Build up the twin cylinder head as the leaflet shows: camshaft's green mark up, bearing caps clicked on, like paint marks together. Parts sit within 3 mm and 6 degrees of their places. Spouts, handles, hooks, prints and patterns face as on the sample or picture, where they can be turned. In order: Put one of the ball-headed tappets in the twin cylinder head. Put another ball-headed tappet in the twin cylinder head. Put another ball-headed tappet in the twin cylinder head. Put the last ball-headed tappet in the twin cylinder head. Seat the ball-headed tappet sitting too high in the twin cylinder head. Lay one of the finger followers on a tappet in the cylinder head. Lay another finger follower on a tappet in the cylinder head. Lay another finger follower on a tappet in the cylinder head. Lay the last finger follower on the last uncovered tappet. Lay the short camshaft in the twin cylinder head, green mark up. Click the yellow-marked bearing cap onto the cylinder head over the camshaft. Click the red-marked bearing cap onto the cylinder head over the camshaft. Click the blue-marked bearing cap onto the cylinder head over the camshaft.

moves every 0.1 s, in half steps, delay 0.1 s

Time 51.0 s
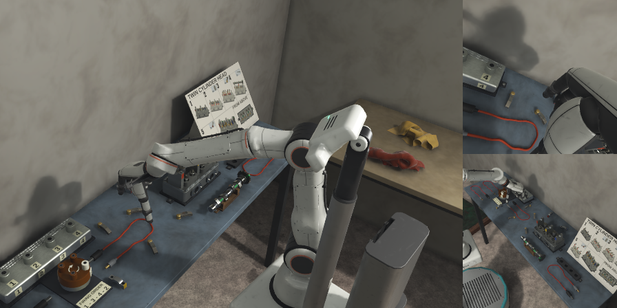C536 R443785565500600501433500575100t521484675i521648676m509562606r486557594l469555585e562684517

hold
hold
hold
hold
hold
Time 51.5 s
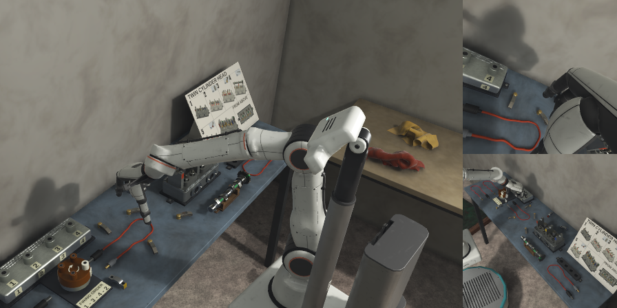C536 R442785563500600500433500575100t521484675i521648676m509562606r486557594l469555585e560684515

hold
hold
R500512511499524502500t500511502i500495502
R498526523497548503500t500516502i500489502
R494530530497558503500t500515501i500490501
R494526534499558502500t500510500i500490500
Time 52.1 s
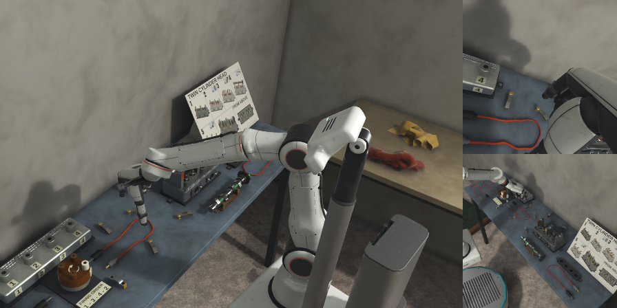C536 R441788566499600499447500585087t522494677i521642678m509562606r486557594l469555585e556685515

R494522536501558503500t500510500i500489500
R493522538501560503500t500511500i500488500
R494520536501558504500t500511500i500488500
R494520536501558504500t500510500i500489500
R493520538501558503500t500498500i500499500
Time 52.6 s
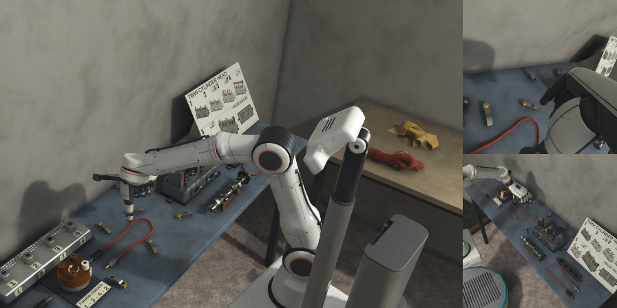C536 R439795575494600499500501600059t522512677i521623678m509562606r486557594l469555585e540690519

R493522538501558503500t500503500i500495500m500500498r500500499l501501499
R494522536501558503500t500499500i500498500m500499500r499500500l501500500
R494520534501558503500t500503500i500495500m500499500
R494522534503558503500t500504500i500496500m500500501r500500501
R494524534503556503500i500497500
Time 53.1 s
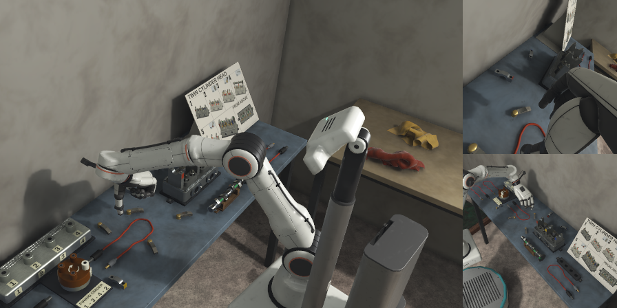C536 R436800585492600504553501585052t522516677i521616678m509561605r485557593l470555584e522701526

R493526532503556503500t500500499
R494528530503556503500t500506499i500492499m500500498r500500498l500501498
R496532524504556501500t500501500i500499500m500500499r499500500l500501500
R496534518502552501500i500502500m500500501r500500501
R499522510501532503500m500500501r500500501l501500501
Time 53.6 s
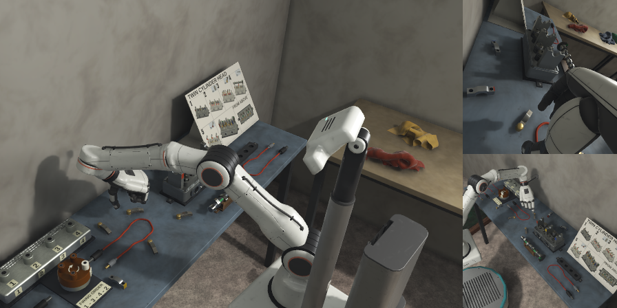C536 R434808594493599511589501545042t522522676i521609678m509562604r486557593l470556584e507720534

hold
R504496499
hold
R503502503
R513512511500500500500
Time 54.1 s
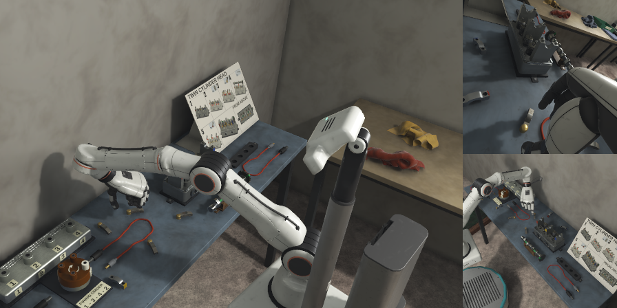C536 R434811595494599513595502532046t522520677i521613678m509562606r486557594l470556585e503726537

R522526521
R522538521
R516540514498500499500
R510536508
R506524502
